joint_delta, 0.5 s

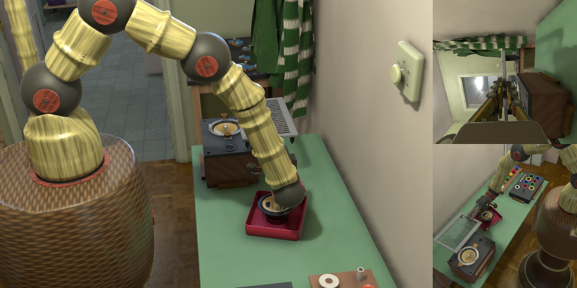R joints 7 41 73 45 91 91 -70, 583 209 186, 14 99 2, 0 2 -100, 7. Torso joints 369. Base. Camera 187 -1089 956, 15 85 -50, 97 -22 -7

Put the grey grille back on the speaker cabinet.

R451406619561547495417493 T504 B500500500
